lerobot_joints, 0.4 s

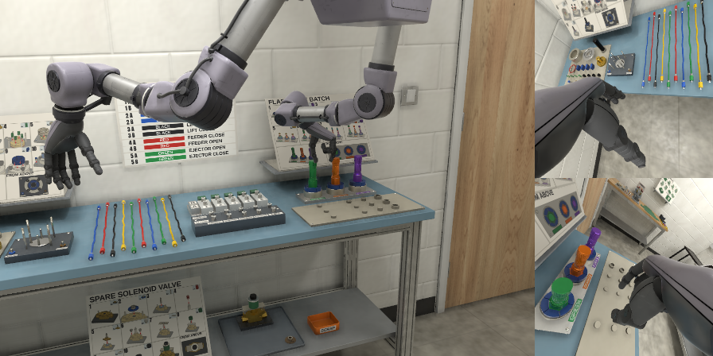R joints 2 -3 84 -29 -113 135, 321 -334 1037, 0 1 -100, -75 -66 -1, 24, tips 15 20 124, 23 74 126, 5 43 74, -11 40 66, -27 37 59. L joints 18 27 85 27 -87 3, 491 451 1140, -37 -5 -93, -93 -7 37, 96, tips 15 12 123, 26 -105 124, 5 -106 125, -16 -106 122, -40 -102 103. Torso joints 780. Base. Camera -441 945 1402, 60 -75 -28, -79 -61 -3
{"right_j1.pos": 1.8, "right_j2.pos": -3.5, "right_j3.pos": 83.9, "right_j4.pos": -28.6, "right_j5.pos": -112.9, "right_j6.pos": 134.6, "right_grip.pos": 25, "right_thumb_x.pos": 15.0, "right_thumb_y.pos": 19.7, "right_thumb_z.pos": 124.0, "right_index_x.pos": 22.9, "right_index_y.pos": 73.6, "right_index_z.pos": 125.6, "right_middle_x.pos": 5.0, "right_middle_y.pos": 43.1, "right_middle_z.pos": 73.8, "right_ring_x.pos": -11.3, "right_ring_y.pos": 40.4, "right_ring_z.pos": 66.0, "right_little_x.pos": -27.0, "right_little_y.pos": 37.3, "right_little_z.pos": 59.4, "left_j1.pos": 17.5, "left_j2.pos": 26.9, "left_j3.pos": 84.6, "left_j4.pos": 26.5, "left_j5.pos": -87.4, "left_j6.pos": 2.6, "left_grip.pos": 100, "left_thumb_x.pos": 15.0, "left_thumb_y.pos": 12.0, "left_thumb_z.pos": 123.1, "left_index_x.pos": 25.9, "left_index_y.pos": -105.4, "left_index_z.pos": 124.4, "left_middle_x.pos": 5.0, "left_middle_y.pos": -106.2, "left_middle_z.pos": 125.3, "left_ring_x.pos": -16.1, "left_ring_y.pos": -106.3, "left_ring_z.pos": 121.7, "left_little_x.pos": -39.7, "left_little_y.pos": -102.0, "left_little_z.pos": 103.2, "t1.pos": 780.2, "forward.pos": 0.0, "left.pos": 0.0, "turn_left.pos": 0.0}

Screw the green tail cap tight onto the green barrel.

{"right_j1.pos": -4.7, "right_j2.pos": -7.5, "right_j3.pos": 87.6, "right_j4.pos": -34.7, "right_j5.pos": -107.9, "right_j6.pos": 130.4, "right_grip.pos": 25, "right_thumb_x.pos": 15.0, "right_thumb_y.pos": 19.5, "right_thumb_z.pos": 124.0, "right_index_x.pos": 22.8, "right_index_y.pos": 73.7, "right_index_z.pos": 125.6, "right_middle_x.pos": 5.0, "right_middle_y.pos": 43.8, "right_middle_z.pos": 73.2, "right_ring_x.pos": -11.5, "right_ring_y.pos": 40.4, "right_ring_z.pos": 66.1, "right_little_x.pos": -27.2, "right_little_y.pos": 37.3, "right_little_z.pos": 59.5, "left_j1.pos": 17.5, "left_j2.pos": 26.8, "left_j3.pos": 84.6, "left_j4.pos": 26.5, "left_j5.pos": -87.3, "left_j6.pos": 2.6, "left_grip.pos": 100, "left_thumb_x.pos": 15.0, "left_thumb_y.pos": 12.0, "left_thumb_z.pos": 123.1, "left_index_x.pos": 25.9, "left_index_y.pos": -105.4, "left_index_z.pos": 124.4, "left_middle_x.pos": 5.0, "left_middle_y.pos": -106.2, "left_middle_z.pos": 125.3, "left_ring_x.pos": -16.1, "left_ring_y.pos": -106.3, "left_ring_z.pos": 121.7, "left_little_x.pos": -39.7, "left_little_y.pos": -102.0, "left_little_z.pos": 103.2, "t1.pos": 780.3, "forward.pos": 0.0, "left.pos": 0.1, "turn_left.pos": 0.0}
